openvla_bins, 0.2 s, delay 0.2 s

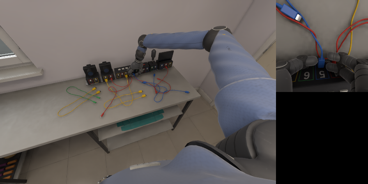R -39 -166 1049, -23 53 81, -92 15 -36, 22, tips 0 -23 159, 15 22 160, -15 21 160. Base. Head -19 49. Camera 725, 0 -65 -76

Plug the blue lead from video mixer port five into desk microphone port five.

129 125 123 128 128 128 34 128 128 128 128 128 128 128 128 128 128 128 128 128 128
